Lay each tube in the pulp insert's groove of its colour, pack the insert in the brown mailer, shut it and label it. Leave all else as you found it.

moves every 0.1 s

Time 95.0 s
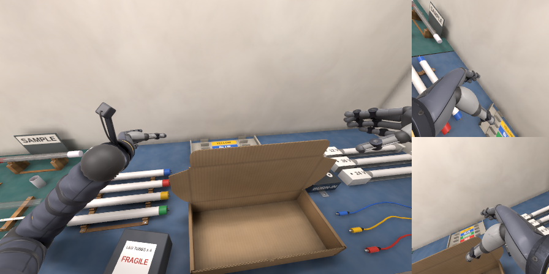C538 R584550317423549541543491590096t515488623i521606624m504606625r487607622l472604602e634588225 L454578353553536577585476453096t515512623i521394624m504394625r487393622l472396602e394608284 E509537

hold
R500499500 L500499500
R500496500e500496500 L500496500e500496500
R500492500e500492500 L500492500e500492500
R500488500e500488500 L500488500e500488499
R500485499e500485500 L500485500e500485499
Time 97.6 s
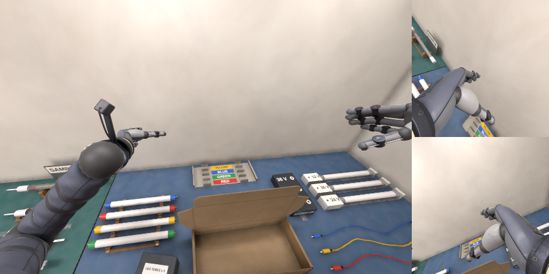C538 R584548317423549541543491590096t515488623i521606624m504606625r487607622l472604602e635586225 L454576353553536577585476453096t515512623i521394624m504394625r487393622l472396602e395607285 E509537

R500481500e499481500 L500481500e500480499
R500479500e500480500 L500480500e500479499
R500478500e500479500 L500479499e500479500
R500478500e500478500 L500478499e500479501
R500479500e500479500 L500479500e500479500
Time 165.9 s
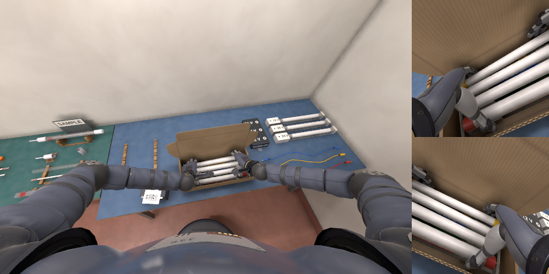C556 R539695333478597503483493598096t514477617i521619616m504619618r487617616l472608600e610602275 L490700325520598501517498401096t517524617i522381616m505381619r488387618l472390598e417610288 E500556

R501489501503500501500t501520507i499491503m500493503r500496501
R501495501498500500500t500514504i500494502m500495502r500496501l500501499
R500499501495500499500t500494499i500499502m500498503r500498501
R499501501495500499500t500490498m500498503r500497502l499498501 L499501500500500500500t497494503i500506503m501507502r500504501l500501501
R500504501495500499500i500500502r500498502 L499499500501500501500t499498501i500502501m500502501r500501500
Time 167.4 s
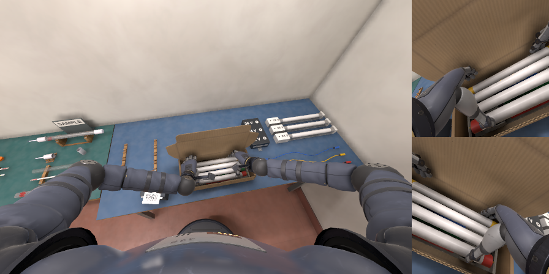C556 R539693333478598495483501599096t515486622i521608624m504608625r488609621l472606601e610598279 L489689325517598513517510402096t516514620i521384617m504388621r488385617l472389598e414609288 E500556

R500480499t500510503i500494502m500498500r500498501l500498501e509486504 L500484498494500499500t499507497i500498500m500500501e492490506
R500486498t500509503i500494502m500498501r500497501 L500489498t500507499i500499501m500499501r500501501
Rt500498500i500501500m500500501r500498500l500502499 Li500499501
R500499500t500494499i500504499m500499501r500499500 Lt500501500i500504503
Lt500497500i500501500m500501500
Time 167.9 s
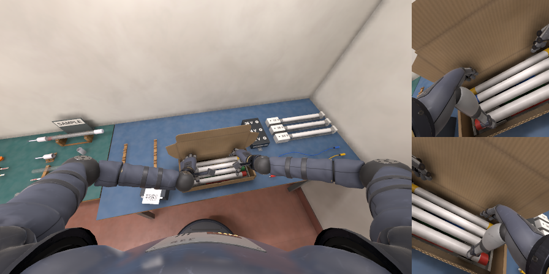C556 R539687333479598495483501599096t515491624i521603625m504607625r488606622l472605602e613594280 L489685325518598508517505402096t515518620i521385619m504388622r487387619l472390598e411606290 E500556

R501498500i500502499 L499499499t500498501i500504503m500502501r500502501l500502501
R508492499503500501500 L493492496502499499500t500497501i500501500m500501500
R517483498507501502500t500501501i500499501m500498500r500498500l500499501 L485484493505498499500t500492503i500504502m500502501r500504502l500504503
R526474497509503503500 L478477489508498499500t500497502i500505503
R530469496511503504500t500502501m500498500r500498500l500498501 L474472485510498499500t500497501i500504502r500505502l500504503e472490487
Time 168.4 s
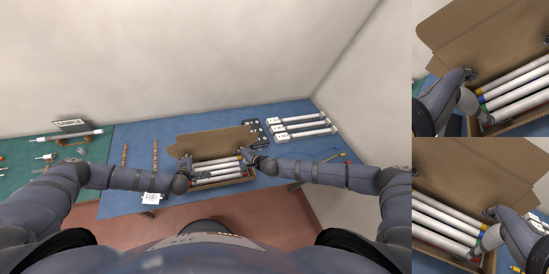C556 R546680332476597503485493599096t515490624i521604625m504604626r488605622l472603603e619591273 L484679322519597515519511402096t515512623i521389622m504390623r488391621l472393601e405604287 E500556

R533467497512503504500t500505501r500499500 L471470485511497499500t500502499m500502501e471488486
R534468500512503504500t500503501i500498500m500497500r500497500 L469471489511497499500t500497501i500508503m500504502r500505501l500504502e471488484
R534471506512503504500t500506502i500499500m500499500l500499501 L467473494511497499500t500499501m500504502r500504500l500503502e471486483
R533475511513503504500t500502500m500498500r500497500l500501499 L465476499512497500500t500495502i500504500m500508501r500504500e472485483
R532479517512503505500i500501499m500496500r500497500l499500500 L464481505512497500500t500498501m500506500r500504500l500499500e474484483
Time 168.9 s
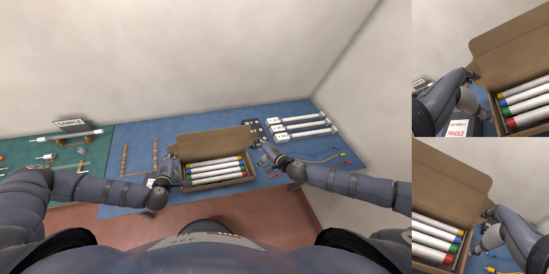C556 R563664335470592527492470595089t515496625i521597627m504602626r488601622l472602604e631584256 L467664318519592535524531408096t515510624i521400626m504396625r488398622l472398604e389597279 E500556

R530484523511503505500t500501499r500495500l500497502 L463485510511497500500t500494501i500503500m500505500r500504500l500503501e477483484
R528488528511503504500t500502500m500496500l500496503 L464489516511497500500t500495500i500503500m500505500r500504500l500504502e480483486
R524491531511503503500t500504500i501500498m500496500r500495500l500495502e496510497 L466491521511497500500i500505500m500505500r500504500l500505502e485485489
R517494532509503503500i501498498m500496500 L473494524509497500500m500505500r500504500l500502501e490489494
R509496531507502503500t500503501i500506499m499500500r500499500l500499501 L480496526508498500500t500495499i500504500m500505500r500504500l500502501e496494499
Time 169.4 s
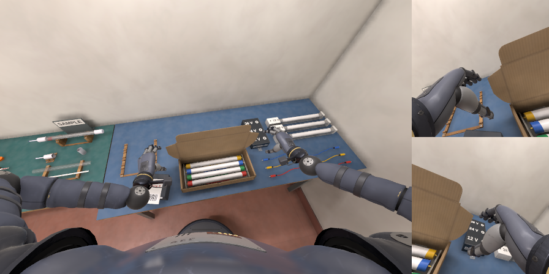C556 R577657350466583545499452588081t515499625i521594626m504596626r488594622l473595607e630587252 L449658328517583553529548417082t516503625i521406625m504404625r488404622l473406607e380589272 E500556

R502498530506502502500t500511501i500502501m500497500r500498500l500499500 L488498528506499501500t499500500m500502500r500503500e500497504
R497499529505501501500t500503500i500498500m500495500r500497500l500498501 L492499528505499501500t500493501i500507500m500504500r500504500l500501501e503499507
R493500528504501501500t500500499i500491499m500495500l500498501 L496500529504499500500t500498500i500499500m499500500e506501509
R492500528504501501500t500498499i500494499m500496500r500497500l500498501 L498501529504499500500t500494500i500501500m500501500r500503500l500502501e507502510
R492500525503501501500t500501500i500505500m500499500 L499501527503499500500t500503499m500502500
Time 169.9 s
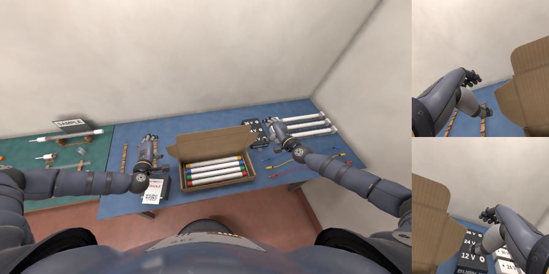C556 R575657366465577553502444583073t515503625i521591626m504590626r488591622l473593608e623596258 L445657343516578561530555422074t515497625i521409626m504408625r488409622l473407608e382589276 E500556

R494500521503501501500t500511500i500501501m500496500 L498500522503499500500t500499499
R496500512t500501500i500499500m500499500 L499499513t500498500i500502500
R498500504t500507500i500493500m500498500 Lt500488500i500506500m500503500
Rt500495500i500503499m500501500 L500500499t500498500i500501500m500501500
Ri500500499 Lt500502500i500498500
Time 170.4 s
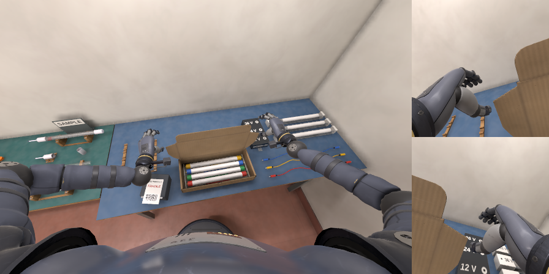C556 R573657372465576555503442582065t515509625i521591626m504588626r488590622l473592608e620599262 L445657350515576563531557424063t515491625i521414626m504412625r488410622l473409608e383590278 E500556

Ri500500499 Lm500499500
R500500500m500501500
R498500499t500502500m500499500 L503500500
R493500497t500510500i500497501m500497500 L508500499
R490500494t501517499i500493500m500495499 L512500498
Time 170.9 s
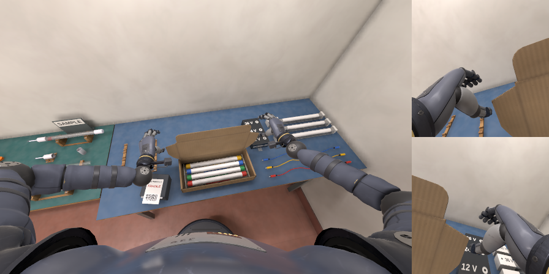C556 R572657371465576555503442582066t515508625i521590626m504588626r488590622l473592608e620599261 L446657349515576563531557424070t515496625i521411626m504411625r488410622l473409608e384590278 E500556

R491500492t500497500i500499500m500502500 L513500496
R494500490 L510499493
R497500488 L508499490
R498500486t500495499i500501500m500500499r500499500l500499500 L508500488500501500500t502500500m500501500r500501500e502502501
R497501485t502496499m500499500 L509500487t503494500i500504500m500502500e503503502
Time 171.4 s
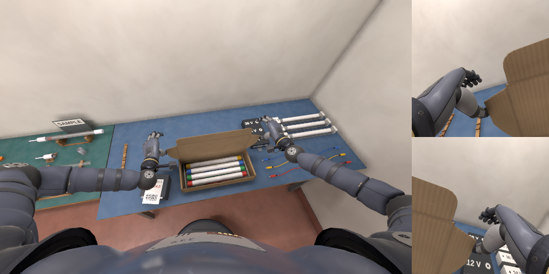C556 R570656366465576555503442582067t512507625i521589626m504589625r488590622l473591608e622598259 L451657345515576563530557424069t511494625i521411626m504411625r488410622l473409608e386592279 E500556

R494502484t503498500r500497500l500498501 L511500487t504488500i500507500m500504500r500503500l500502501
R492503482t504506500i500495500m500497500 L514501486t506482499i500511500m500506500
R488503481499498501500t505512500i500492500m500495500r500496500l500496501 L518501487499501499500i500509499m500507499r500504500l500504501
R484503482497496501500t507518499i500488500m500493500 L522500489498503498500t507508501i500499500m500501500
R482503485496495501500i500490499m500492499r500496500l499496500 L523500492497505498500t512514502i500497500m500501500r500504500l499501500
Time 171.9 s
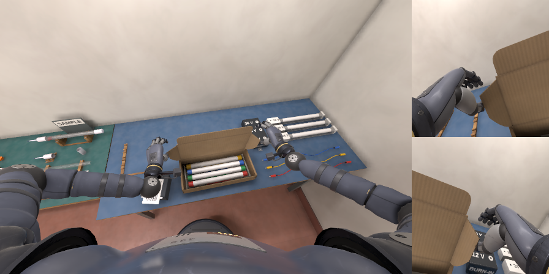C556 R566657358463577553500443583049t509519623i521581626m504584625r488585622l473587610e624597255 L457658339516577562528556422044t506478623i521421625m504418625r488415622l473413610e388595279 E500556

R485503491495493500500t507492501i500501500m500498500 L520501496495507498500t514515501
R487502496494491499500t505487501i500503500m500499500r500497500 L517502500494510497500t514507500i500501500m500502500r500503500l500504500e499492506
R488503498492489499500t505485501i500504500l500498500 L515503503493511497500t512502500e497488507
R488504498491487499500i500499500m500499500r499497500l500497500 L512503504492513498500t503498500m499500500r500503500l500505500e495485506
R490504499491486498500t505494500i500499500m500499500 L509503503490514499500t500489500i500504500m500501500
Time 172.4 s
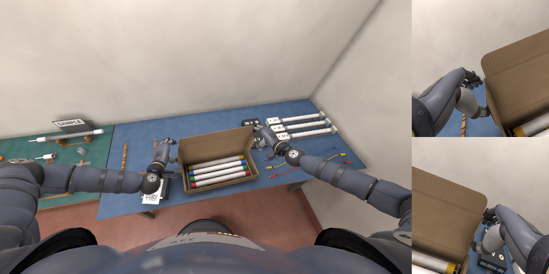C556 R559659354457583536484454587054t514512624i521580625m504580625r488581622l472583609e624594258 L466659338529583548515546412059t517493624i521419625m504419625r488419622l473417610e387591281 E500556

R493503499491485497500t502502500r500497500l500497500 L506503502490514500500t499483499i500507499m500503499r500503500l500502500
R494503500491485496500t502511500i500496500m500498500 L506502502490515500500t501478498i500510499m500506499
R493503500490484496500t502520498i500492499m500496499r500497500l500498500 L505502503490515500500t502484498i500508499m500506499r500503500l500502500
R492503500491484495500t502523496i500490498m500495499 L504502503490515500500t504486498i500507499m500507500
R492504499491484494500t502520496i500490498m500494499r500498500l500498500 L504502502490516501500t504507502i500496501m500501501l500502500
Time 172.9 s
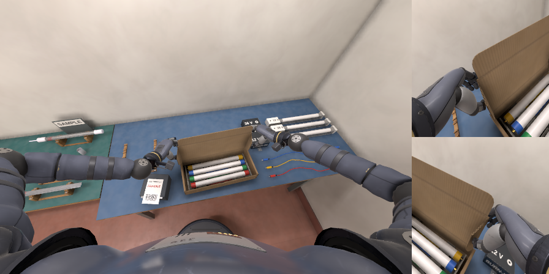C556 R556661354456589509458471586036t514524623i520573624m504576624r487577622l472580609e622592266 L468661338538590523489529405031t511474623i521431624m504426624r488423622l473420610e383582283 E500556

R492504498492484493500t502512498m500495500r500495500l500494500 L505502502490516502500t506510502e503478516
R493504499493484493500t502505500i501496500r500492500l500492500 L505503501491515503500t507510502i500495501r500502500l500502500e507477520
R494504499493485493500t501500501i501497501r500492500l500492500 L505503500491515503500t507507501
R496504497494487494500i500499500r500499500l500499500 L504504498492512502500t504497500i500502500m500501500r500502500l500502500
R499505493497491497500t500501499i499501500m500501500r500506500l500505500 L504505493496509501500t503489499i500504500m500502500
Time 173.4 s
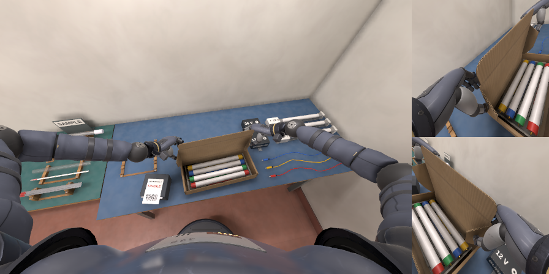C556 R554662352467593486434488574028t515528623i521569625m504571624r487569622l473571609e618590276 L470663337536593498462512408043t513484624i521426625m504425625r488425622l473423610e386571292 E500556

R501507488501494500500t500503499m500501500r500505500l500505500 L504507487500505500500t503483498i500507499m500503500r499502500l500502500
R503510483504497503500t500503499m500499500r500502500l500502500 L503510482504502498500t504478496i500509498m500504499
R504513480505500505500r500499500 L504512481507500497500t503501500i500498500m500500501r500501500
R504517480505500505500l500499500 L504514481508500497500t504506501m500499500
R504520481505500505500t502502500i501498500m500501500r500501500l500501500 L504517483508499496500t505511502i500493501m500497500r500499500l500499500
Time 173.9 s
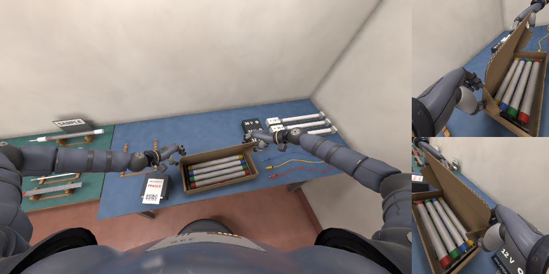C556 R555667345463592489431480569029t513528623i520573625m504571624r487573622l473575609e620594270 L472667330539592502458520412032t512475623i521430625m504428625r488427622l473425610e383580284 E500556

R504522484506500506500t502502499i501498499r500501500l500501500 L503521484507499496500t506508502
R503525484505500505500t502501499i501498499m500502500r500502500l500502500 L503522485507499497500t507507501i500497500m500498500r500498500l500498500
R502528483504500504500 L504522486506500497500e504529477
R502527483502499502500t502501500i500490499 L505519488504500497500t509503500e504523483
R501523485t502501500i500485499 L506513490t507499500i500502500r500502500l500502500
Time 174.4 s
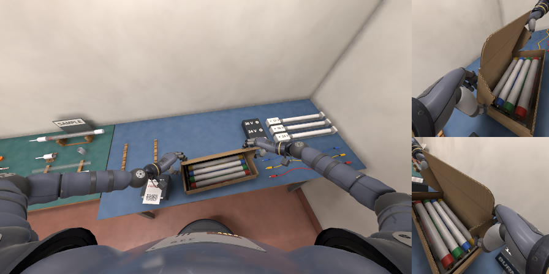C556 R557673341453588501435464567040t514528622i520585624m503580625r487575622l473577609e618602261 L472675325544589514460533415048t511484624i520418625m504425625r488425622l473423610e383594272 E500556

R500520486497498498500t502498502i501494501m501497500 Lt505491500i500507500m500502500r500504500l500504500
Rt502505500i501490501m501495500 Lt505484498i500512499m500505499
Rt502512498i501486501m501492500 Lt505478497i500516499m500507499
Rt502515496i501482500m501490499r500497500 Lt506479496
hold
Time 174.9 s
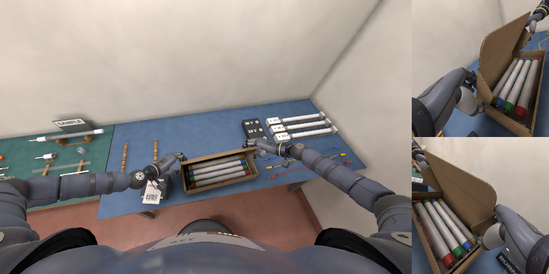C556 R557673341452588502436463567038t515534622i519589624m503584625r487577622l473577609e618603261 L472675325544589515460534415044t510479624i520417625m503423625r488429622l473426610e382594271 E500556

hold
Rt501505498
Rt501504499 Lt506483497i501516499
R500518488t501503499i501483500 L508510493
R500521486499497498500 L508513491500501501500
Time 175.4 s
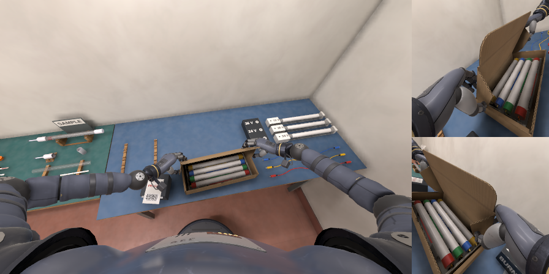C556 R557673341452588502436463567034t516537621i519589624m503583625r487576622l473577609e618603261 L472675325544588516461535415044t509479623i520416625m503423625r488429622l473426610e383594271 E500556

R501526484501497498500t500502499 L509516489502501502500
R501529483501497498500t500501500i502484501 L509519487503501502500t507485497i500515499m501507499
R501533481501497497500t500501500i502483500 L510521487503501502500
R501536480501497497500t500502499i502482500 L510524486502502502500
R501540479501497497500t501504499 L511526486501502502500t507487498i501519499m501510498
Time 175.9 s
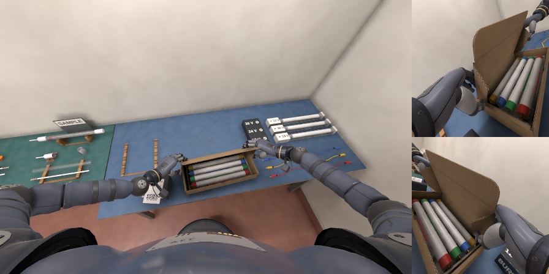C556 R558675342449586509437456564034t516537621i520590624m504583625r487576622l473577609e617606259 L472678324542587527461544419042t509472622i520411625m503419626r488429622l473426610e384598268 E500556

R502544477502498497500i501482500r501497499 L511528485500502502500
R503501501500500500500 L503498501498500500500i501522499
hold
Rt500505498m500493499l500499500 Lt504488497i500515499m500504500r500501500l500501500
R498502499t500511497m500495500r500499500l500496500 Lt503486496i500514498m500504500r500503500l500503500
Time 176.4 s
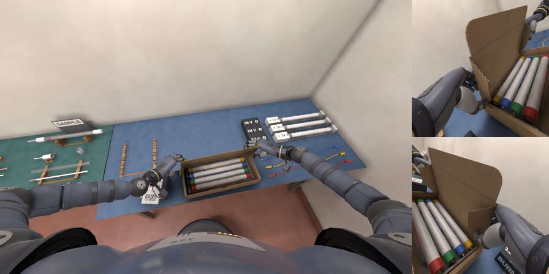C556 R557675341448585508437455563022t517538621i521577625m504573624r488573621l473577609e615606258 L471677324542587526461543419026t513468622i520425625m504430624r488429622l473427610e382598266 E500556

R498500500 L499499499i500513498
R498501501t499502500i500496500l500497500 Lt503496500i500507499m500504500r500504500l500504500
Rt498498501l500497500 Lt502501501i500504500r500504500l499504500
Rt498496501 Lt502504502i500502500
R501501501t499499500i500499500l500499500 L500501500m500499500
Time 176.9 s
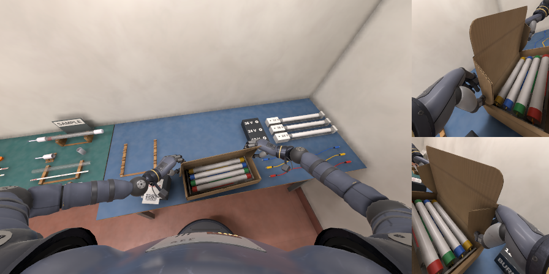C556 R557675341448585509437455563022t516536622i521575625m504570624r488572621l473571609e615607258 L471677324542587526461543419017t513465622i520431625m504434624r488435622l472432610e382598266 E500556

R503499505t501503499i500501500l500501500 L496500502t502509502i500498500m500496500r500496500l500496500
R506498508t501503499i500502500m500501500r500501500l500503500 L492499504t502513503i501496501m500493501r500492500l500492500
R507497510t501501499i500503500m500503500r500503500l500505500 L491498505t502518502i501490501m500489501r500488500l500487500
R509495511500500500500t500502499i500501500m500502500r500502500l500502500 L489495505t501513501i500495500m500494500r500493500l500493500
R512491513t500501499i500502500m500502500r500502500l500502500 L484491506t501513500i500494500m500494500r500493500l500494499e491487499
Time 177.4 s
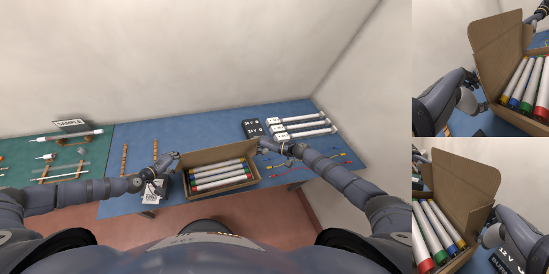C556 R560673345449585509437455563025t517535622i521578625m504572624r488574621l473575609e615606261 L467675326542587526461543419042t515481624i521424625m504424625r488424622l472421610e381596265 E500556

R513488513498500499500t500492501i500506500m500506500r500506500l500506500 L482489505498500501500i500498500
R510488511496499496500t499482502i500505500m500506501 L486488503494499501500t500502500i500498500l500498500
R506490507493499493500i500503500m500504501r500503501l500504500 L494487501491499501500t500498500r500500499
R504491504492498493500t499488501i500498500 L498488501490499502500
R503491503492498493500t499495501i500496500r500499500 L500489500490499502500t500497500i500501500r500501500l500501500
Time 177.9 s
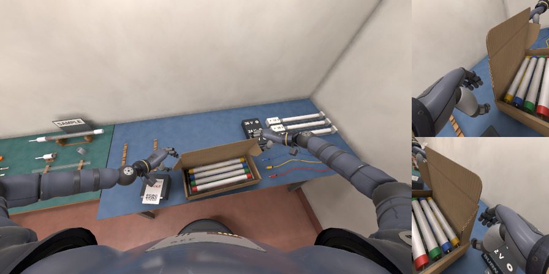C556 R565667350456590499432468566047t516518624i521582625m504578625r488579622l473581610e617599267 L462669327540591515461531413049t515486624i521421625m504421625r488421621l472419609e376587268 E500556

R502492503492498493500t499497501i500496500l500499500 L500490499490499502500t500499500m500501500
R501491503493498493500i500497500r499499500 L499490498490499502500t500498500
R501491503493498492500 L499490499490499502500t500499500
R502491503492499493500 L499490499490499502500
R501493503493499494500 L500491499490499502500
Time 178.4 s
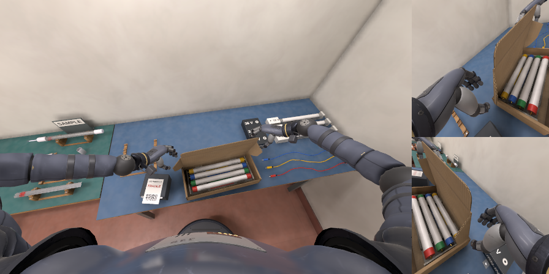C556 R567663351468594484427486567047t515516625i521578625m504578625r487578622l473580609e619591274 L461663326536593499462514408047t515484624i521422625m504422625r488422622l472419609e376575277 E500556

R501495502495499495500 L500493499492499502500
R501497501497499497500 L500496500
hold
R499500499
R499500499
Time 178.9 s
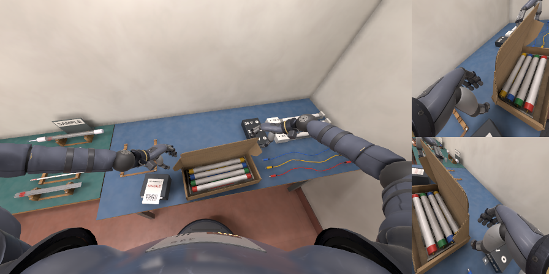C556 R567662351472594481426492567047t515516625i521578625m504578625r487578622l473580609e619589276 L461662326535594495463508408047t515484624i521422625m504422625r488422622l472419609e377570281 E500556

R498501499t500502500r500497500l500497500 L501501501t500501500i500499500m500499500r500499500l500499500
R495502497501500501500t501508499i500496500m500498500 L504501503501500499500
R491503495501500502500t500504500i500495500m500495500r500496500l500497500 L508502504502500499500t500502500i500498500m500498500r500498500l500498500
R490502494501500502500t500505499i500497500m500498500l499498500 L509502503502500499500m500499500l500499500
R490502493501500502500t499500500i500499500m500499500l499500500 L508502501502500499500
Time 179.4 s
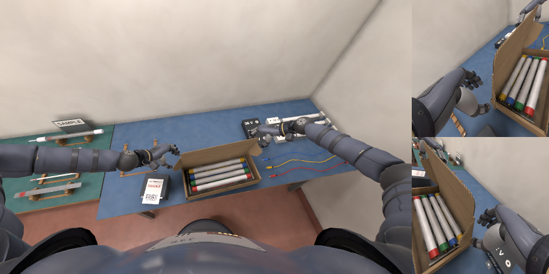C556 R563663349470594482426489567038t515522624i521574625m504575625r487574622l473577609e619590275 L464662327536593497463511408050t515485624i521421625m504420625r488420622l472418609e378572282 E500556

R492502492t500504500i500498500m500499500l500499500 L507502497
R494502492501500501500t500499500i500499500 L508503493
R495502491 L509503491501500500500
R496502492t500497500 L510502491e504506502
R497502494 L512502491e505505504
